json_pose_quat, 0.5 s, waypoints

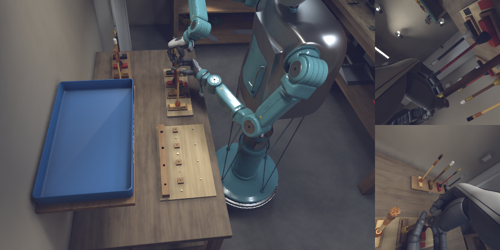R 438 -158 246, -1 1 -100, 82 -57 -1, 8, tips 16 35 124, 24 55 125, 6 60 126. L 438 -179 203, 96 -26 0, 26 96 -11, 5, tips 12 -20 126, 20 -39 113, 5 -41 113. Base. Camera 538 928 1104, -10 -63 -77, -99 11 4
{"right": {"position": [0.438, -0.158, 0.246], "rotation": [0.005, -0.887, -0.462, 0.002], "gripper": 0.008, "thumb": [0.016, 0.035, 0.124], "index": [0.024, 0.055, 0.125], "middle": [0.006, 0.060, 0.126]}, "left": {"position": [0.438, -0.179, 0.203], "rotation": [0.695, 0.055, 0.705, -0.132], "gripper": 0.005, "thumb": [0.012, -0.020, 0.126], "index": [0.020, -0.039, 0.113], "middle": [0.005, -0.041, 0.113]}, "base": [0.000, 0.000, 0.000]}

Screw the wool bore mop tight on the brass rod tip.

{"right": {"position": [0.439, -0.159, 0.247], "rotation": [-0.002, -0.991, -0.133, 0.002], "gripper": 0.000, "thumb": [0.016, 0.046, 0.120], "index": [0.023, 0.050, 0.123], "middle": [0.006, 0.052, 0.122]}, "left": {"position": [0.439, -0.179, 0.203], "rotation": [0.694, 0.055, 0.705, -0.132], "gripper": 0.000, "thumb": [0.014, -0.042, 0.122], "index": [0.019, -0.030, 0.107], "middle": [0.003, -0.033, 0.108]}}
